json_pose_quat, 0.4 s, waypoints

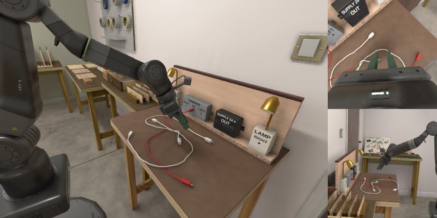R 610 -197 121, 48 -26 -84, -48 -88 0, 25. Base. Camera 296 -590 425, 44 78 -44, 88 -48 3
{"arm": {"position": [0.610, -0.197, 0.121], "rotation": [0.070, 0.928, -0.240, 0.278], "gripper": 0.025}, "base": [0.000, 0.000, 0.000]}

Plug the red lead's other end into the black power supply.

{"arm": {"position": [0.532, -0.319, 0.074], "rotation": [0.134, 0.843, -0.457, 0.252]}}
